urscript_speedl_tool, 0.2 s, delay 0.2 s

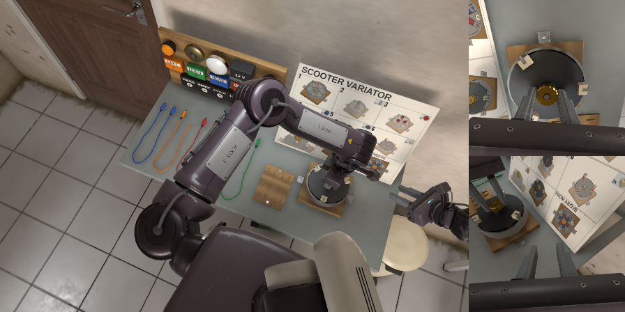R 478 976 315, -43 66 62, 82 0 58, 29. L 289 1004 368, 0 100 0, -54 0 -84, 32. Base. Camera 1093, -1 91 41, 100 1 0

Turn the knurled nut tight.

speedl(in_tool([0.000, 0.000, 0.000, 0.00, 0.00, 0.00]), a=5) # right
rq_move(187) # right
speedl(in_tool([-0.002, -0.001, 0.001, -0.01, 0.03, 2.07]), a=5) # left
rq_move(199) # left
set_base([0.000, 0.000, 0.00])
